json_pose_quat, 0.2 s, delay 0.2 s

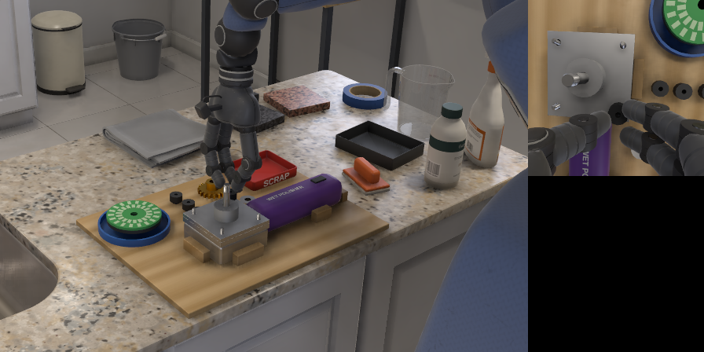R 703 -27 1029, -8 8 -99, 100 -3 -8, 9, tips 0 -17 177, 15 16 178, -15 15 178. Base. Camera -369 881 1784, 65 -60 -47, -66 -75 4
{"arm": {"position": [0.703, -0.027, 1.029], "rotation": [0.058, -0.716, -0.696, -0.001], "gripper": 0.009, "thumb": [0.000, -0.017, 0.177], "index": [0.015, 0.016, 0.178], "middle": [-0.015, 0.015, 0.178]}, "base": [0.000, 0.000, 0.000]}

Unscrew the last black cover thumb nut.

{"arm": {"position": [0.702, -0.027, 1.011], "rotation": [0.071, -0.639, -0.766, -0.008], "gripper": 0.010}}
